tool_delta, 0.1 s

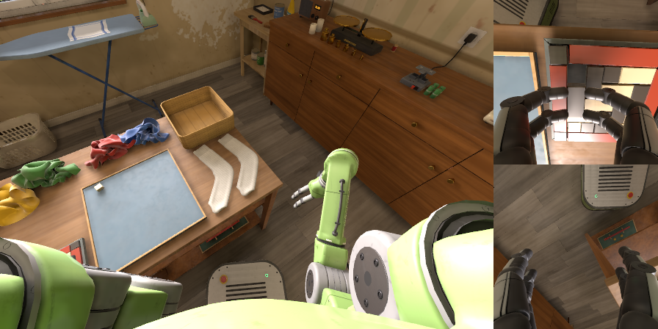R 260 675 278, 0 100 0, -100 0 -8, 126, tips 18 -74 147, 18 74 147, -18 74 147, -18 -74 147. L -588 699 23, 0 100 0, -83 0 -56, 21, tips 18 19 130, 18 -18 130, -18 -18 130, -18 18 130. Base. Camera 746, 0 84 55, 100 0 0

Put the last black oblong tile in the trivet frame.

R500500500500500500500 L499500508500500500485t500497498i500506497m500508496r500491495 B500500500
